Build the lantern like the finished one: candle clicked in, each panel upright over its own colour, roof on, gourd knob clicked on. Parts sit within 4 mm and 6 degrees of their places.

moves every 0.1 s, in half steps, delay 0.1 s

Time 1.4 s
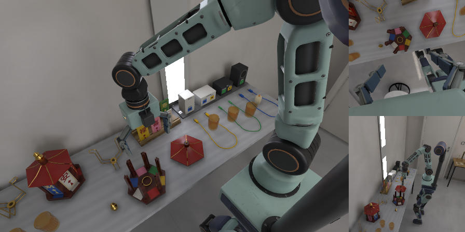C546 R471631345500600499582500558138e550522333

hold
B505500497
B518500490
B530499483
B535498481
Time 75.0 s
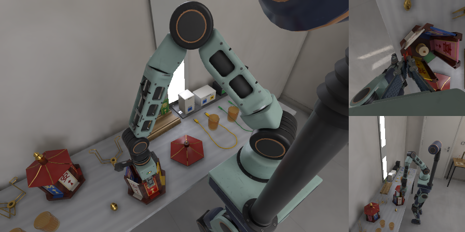C546 R464686335500600499448501585002e508543357

R500498500500500500524
hold
hold
hold
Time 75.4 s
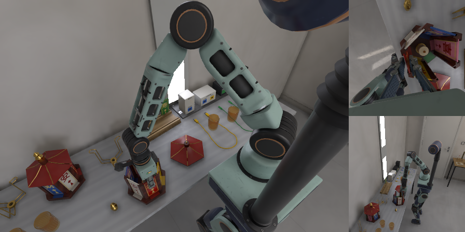C546 R464686335500600499448501585023e509543357

hold
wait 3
R500482500
R498462504
R501442516
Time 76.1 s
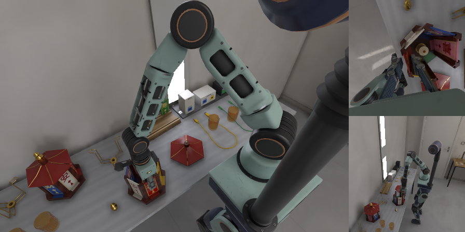C546 R464685335500600499448501585030e510542358

R504436538
R508456569500498500500
R508482596
R508496606498498499500
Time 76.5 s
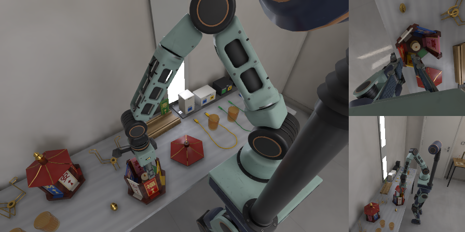C546 R465673344499600499447500585030e520536361

R508498611e530512557
R511498608501498498500e530514553
R510500610
R508500606502498501500
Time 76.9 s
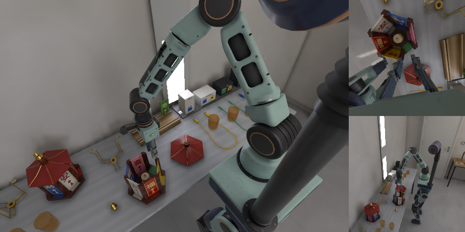C546 R467672367500600498446501584030e527538373

R508500606502498501500
R509500607
R509500607501498498500
R509500607
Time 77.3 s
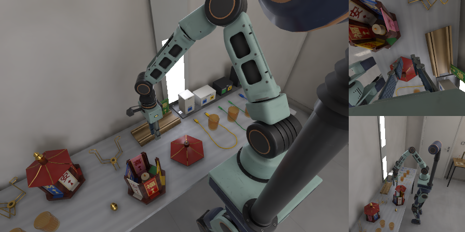C546 R468672391499600498445501583030e533542382

R508500609502498501500
R508500609502498501500
R508500609502498501500
R508502609502498501500
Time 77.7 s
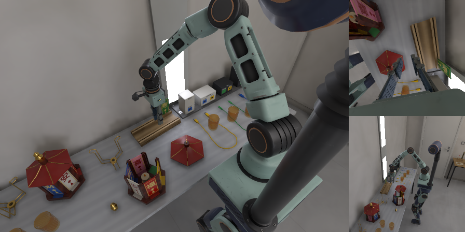C546 R470672414500600498443501582030e537548392

R509502607502498501500
R508504606503498499500
R508506606503498499500
R508510606502498501500
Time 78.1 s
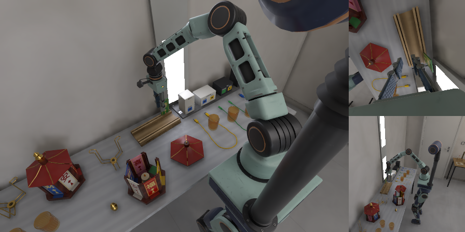C546 R472673438500600499442501581030e538558400

R508512602502498501500e498564539
R507516581
R503518557
R500516531
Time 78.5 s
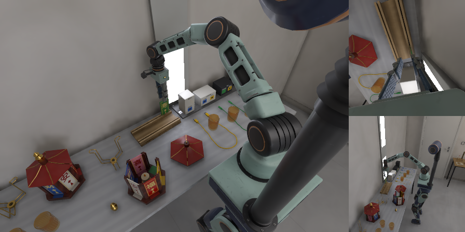C546 R474676459500600498441501581030e537571408

R500512513
R502506505
hold
R500500500
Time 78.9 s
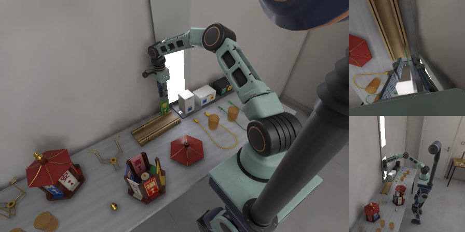C546 R474678464500600499441501581030e536575410

hold
hold
R498514499
R497532501502498501500
R497548501
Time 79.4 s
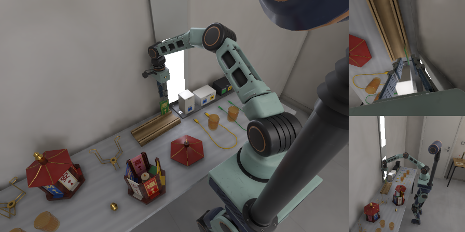C546 R474679464500600500441500581030e536576410

R500552500500500500500
R500544500
R500528500
R500512500
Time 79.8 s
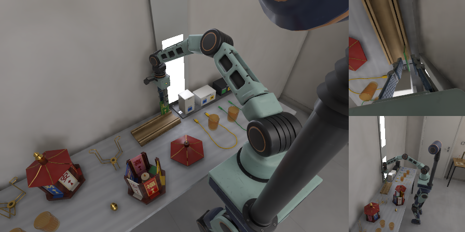C546 R474690464500600500440500580030e534581412

hold
hold
R500500500500500500470
hold
hold
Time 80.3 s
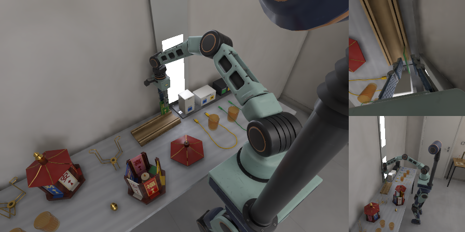C546 R474691464500600500440500580029e534582412

hold
hold
hold
hold
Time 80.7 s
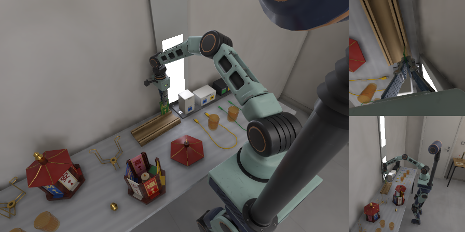C546 R474691464500600500440500580003e534582412

hold
hold
hold
R500482500
R500462500
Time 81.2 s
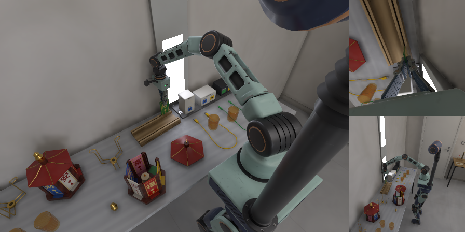C546 R474691464500600500440500580002e534582412

R499434497
R499414493500502500500
R500400482500506500500
R497398470498510499500
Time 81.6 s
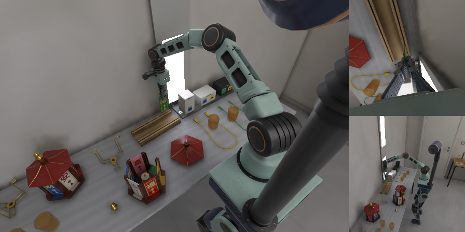C546 R474678463499600501441499581002e536574409

R494402450498516499500
R493416434498522499500
R493430419498526499500e514432453
R490444408498530499500e511436450
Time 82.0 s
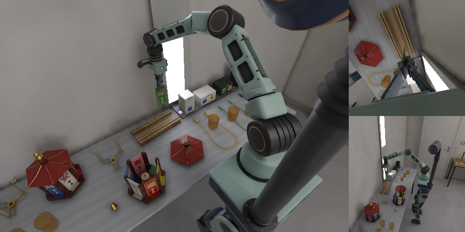C546 R473657453499600501451499587002e539558401

R490460399498532499500e507438445
R488470394498534499500e502442443
R487482391498536499500e499450444
R488488389498536499500
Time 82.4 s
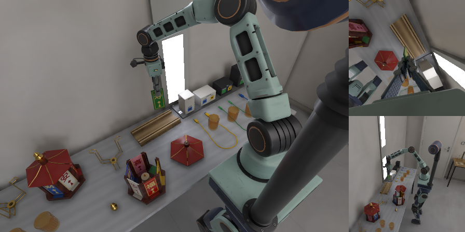C546 R471647432500600501473499596002e541544389

R488494389498536499500
R486498388497536501500
R487500391497536501500
R487502391498536499500
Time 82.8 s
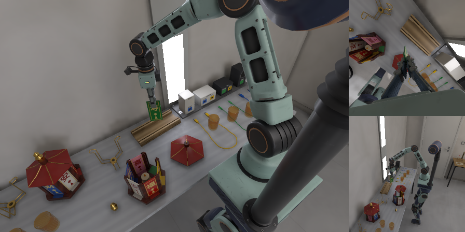C546 R468646407500600500500500600002e540534376

R488502389498536499500
R488504389497536501500
R488506394497536501500
R488508398497534501500
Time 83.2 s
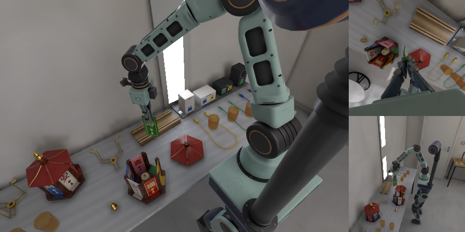C546 R465646383500600500527500596002e538529364

R491512420498526499500
R493514443498520499500
R497516470
R498514490
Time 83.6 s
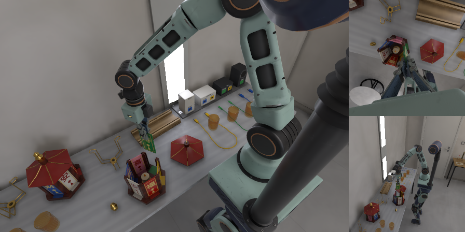C546 R463648365500600499546501589002e535528357

R500508500499500502500
R499502502
hold
hold
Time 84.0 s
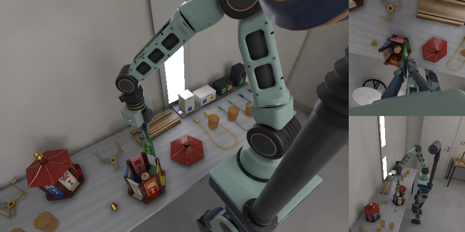C546 R463651364500600498547501588002e534528357

hold
hold
R499508502
R499518502
R499526502
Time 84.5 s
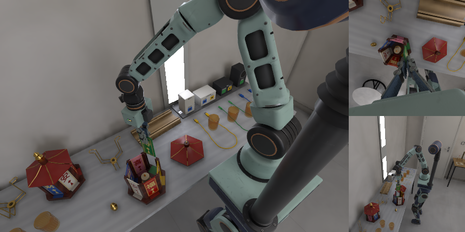C546 R463652364500600499547501588002e534528358

R500528500
R500518500
R500506500
hold
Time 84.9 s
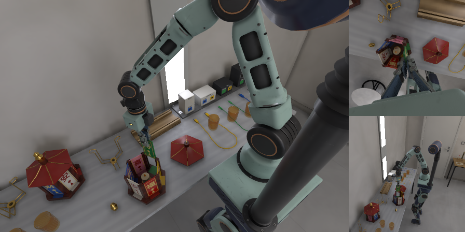C546 R463656364500600499547501588002e531530360

hold
hold
R500514500
R498532499
R498558499
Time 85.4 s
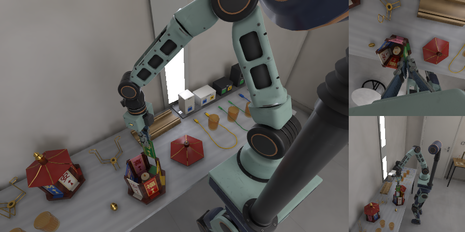C546 R463657364500600499547501588002e530530360

R498574499
R498582499
R499582497502500501500
R498570499e456536516
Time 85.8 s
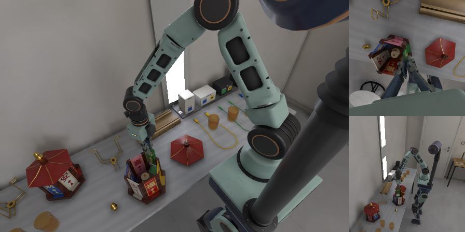C546 R463673364500600499547501588002e522536364

R498556499501500498500e466532514
R500536500
R498522499
hold
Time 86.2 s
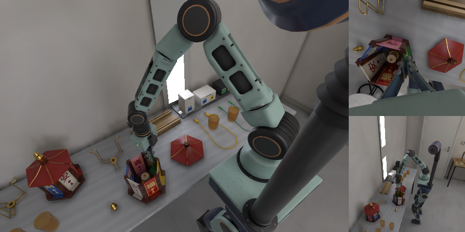C546 R463685364501600499547500588002e514543367

hold
R500500500
hold
R500500500500500500524
hold
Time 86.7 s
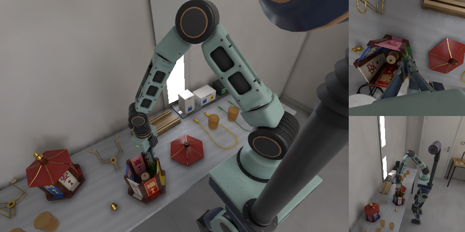C546 R463686364500600500547500588002e513544367

R500500500
hold
hold
hold
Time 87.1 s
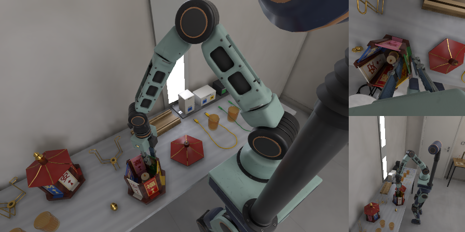C546 R463686364500600500547500588030e513544367

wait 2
R500480500
R504458502500500500524
R517440511500502500500
R533434523500506500500
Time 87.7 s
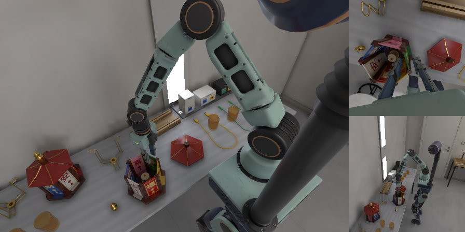C546 R463680364500600500547500588038e516541366

R559454543500510500500
R581482558500512500500
R591498565498514499500
R592502566499516497500
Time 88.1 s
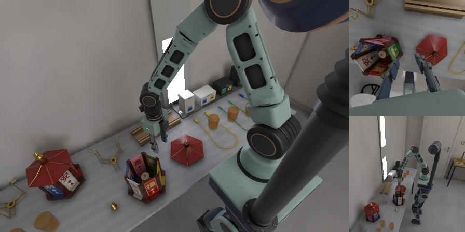C546 R477672374500600500554501584054e530533365

R592508566501516498500
R587520563500514500500
R577540556500512500500
R567560549501512498500
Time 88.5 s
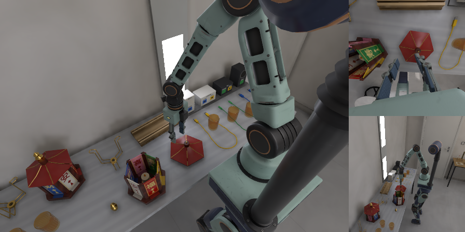C546 R496675388499600499563501577054e540531368

R543566530501508498500
R518558513
R505540503
R500520500
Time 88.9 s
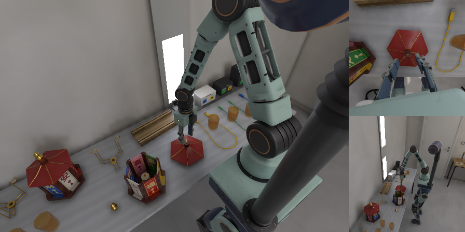C546 R505689394500600499567501574054e537537378

R500508500
hold
hold
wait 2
R500516504
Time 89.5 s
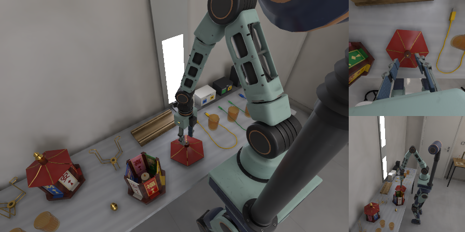C546 R505690394500600499567500575054e535538379

R499532506
R499546506
R500552504
R499542502
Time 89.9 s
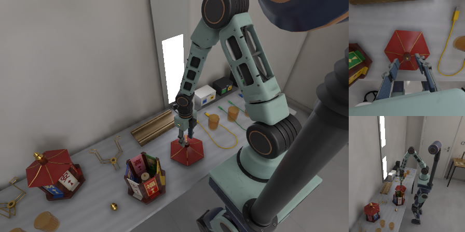C546 R505696395500600499567500575054e530543382

R500526500
R501512498
R500504500
hold
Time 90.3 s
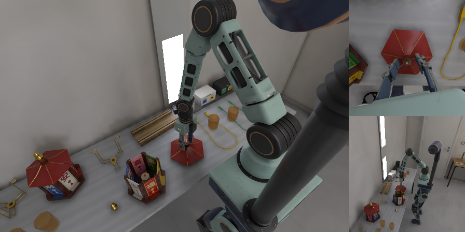C546 R505703395500600499567500575054e525548384

R500500500500500500460
R500500500500500500460
R500500500500500500460
R500500500500500500460
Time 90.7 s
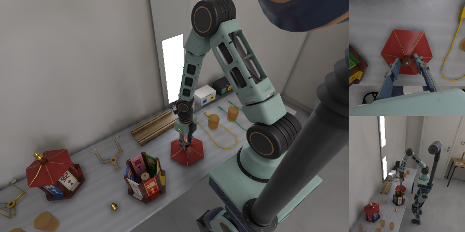C546 R505703395500600500567500575039e525548384

R500500500500500500467
hold
hold
hold
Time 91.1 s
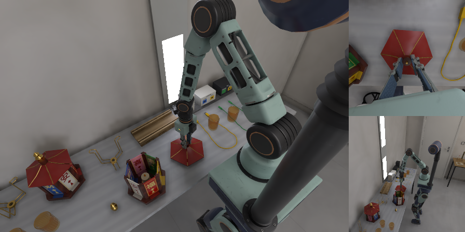C546 R505703395500600500567500575027e525548384

hold
hold
R500486500
R500468500
R500442500e552460485
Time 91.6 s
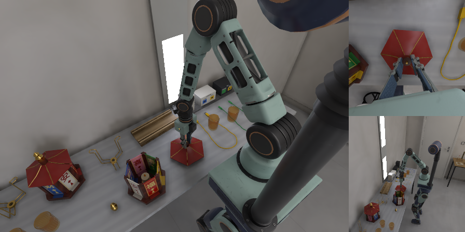C546 R505701395500600500567500575027e526547384

R498422499
R497410496
R495402493
R488402488
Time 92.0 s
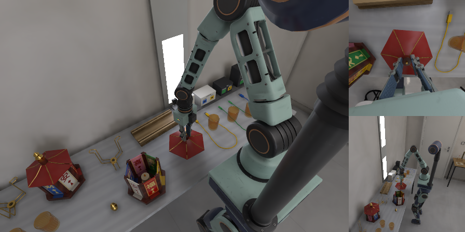C546 R504684395500600500567500575027e538537378

R480404481498498499500
R469414473498496499500
R461426467500496500500
R460450464500496500500
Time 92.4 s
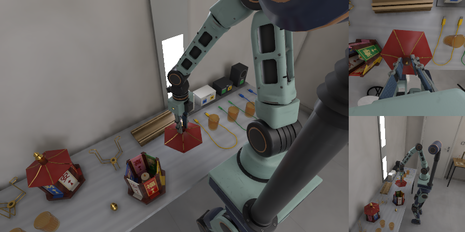C546 R499664390500600499565500576027e548527364

R463474466500496500500
R473490478
R484496488500498500500
R494500495
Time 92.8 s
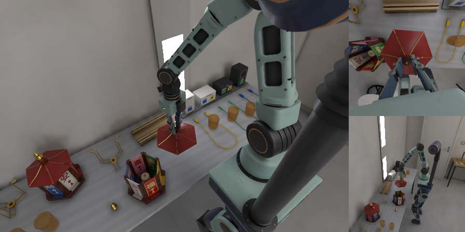C546 R492659384501600500564500577027e547525358

R498500499
hold
hold
hold
R487498489
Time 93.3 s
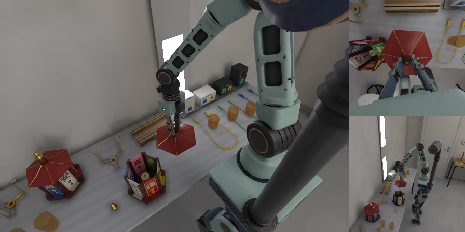C546 R492659383501600499563500578027e547525358

R474498476
R452500456
R437500442499500502500
R429498436
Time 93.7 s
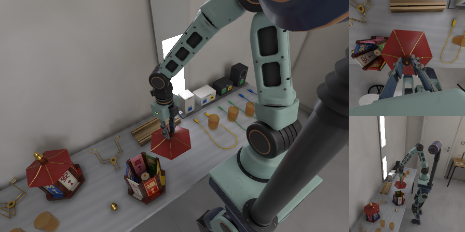C546 R484659377501600500563500578027e544526358

R424498433
R423498431
R425498434
R429500436
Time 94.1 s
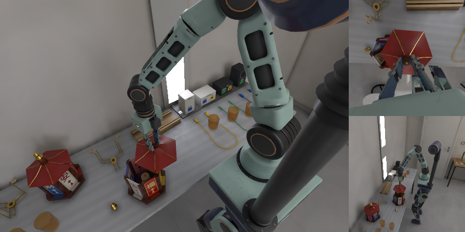C546 R468659362501600499563500577027e534528358

R435506441e453522506
R451514455e458522508
R469520473e469518505
R486522488e480512504
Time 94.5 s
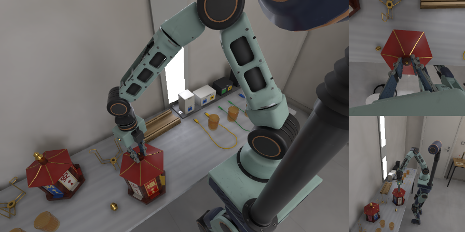C546 R456661351501600500563500578027e523533358

R496520496499500502500e487508503
R500516500
R502514501
R500508500
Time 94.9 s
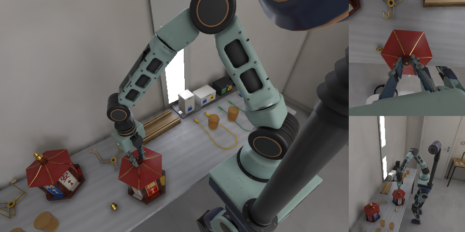C546 R455665350500600499563500577027e519536359

hold
hold
hold
R500502500500500500525
hold
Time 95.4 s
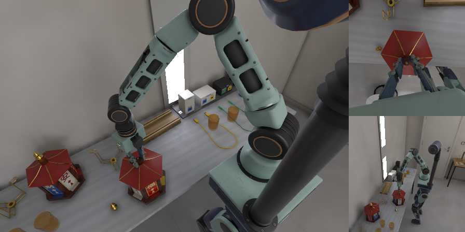C546 R455666350500600499563501578027e519536359

hold
hold
hold
hold
R500480500
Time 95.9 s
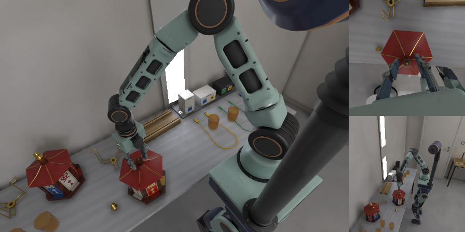C546 R455666350500600499563501578052e519536359

R496458498500500500496
R480444486
R461444467
R436464448
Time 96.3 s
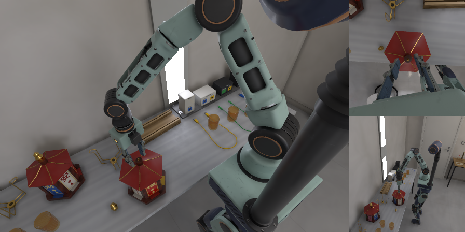C546 R453659349500600499563501577048e522534357

R421486434
R414506431
R416522431
R429548440
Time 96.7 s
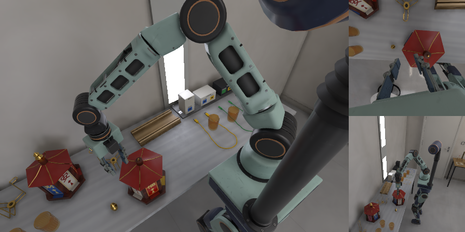C546 R437654336501600499563500578048e511539353

R443574454
R458594468
R470604479e446562491
R480608486e453562495
